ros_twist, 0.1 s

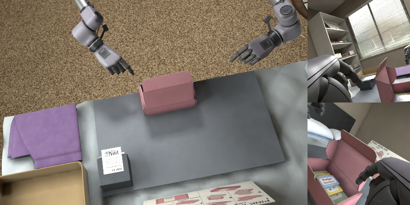R 364 -286 854, 25 31 -92, 82 44 37, 55, tips 15 -1 124, 25 94 126, 5 44 74, -11 40 66, -27 38 60. L 487 154 920, -2 -66 -75, -44 68 -59, 34, tips 15 -13 124, 23 -79 126, 5 -43 74, -11 -40 66, -27 -38 60. Base. Camera 1304 -258 2216, -49 4 -87, 23 97 -9

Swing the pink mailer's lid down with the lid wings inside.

right_twist: {linear: {x: 0.000, y: 0.000, z: 0.000}, angular: {x: 0.00, y: 0.00, z: 0.00}}
right_gripper: {position: 0.055}
right_thumb: {thumb_x: 0.000, thumb_y: 0.000, thumb_z: 0.000}
right_index: {index_x: 0.000, index_y: 0.000, index_z: 0.000}
right_middle: {middle_x: 0.000, middle_y: 0.000, middle_z: 0.000}
right_ring: {ring_x: 0.000, ring_y: 0.000, ring_z: 0.000}
right_little: {little_x: 0.000, little_y: 0.000, little_z: 0.000}
left_twist: {linear: {x: 0.000, y: 0.000, z: 0.000}, angular: {x: 0.00, y: 0.00, z: 0.00}}
left_gripper: {position: 0.034}
left_thumb: {thumb_x: 0.000, thumb_y: 0.000, thumb_z: 0.000}
left_index: {index_x: 0.000, index_y: 0.000, index_z: 0.000}
left_middle: {middle_x: 0.000, middle_y: 0.000, middle_z: 0.000}
left_ring: {ring_x: 0.000, ring_y: 0.000, ring_z: 0.000}
left_little: {little_x: 0.000, little_y: 0.000, little_z: 0.000}
cmd_vel: {linear: {x: 0.075, y: -0.234}, angular: {z: -0.10}}
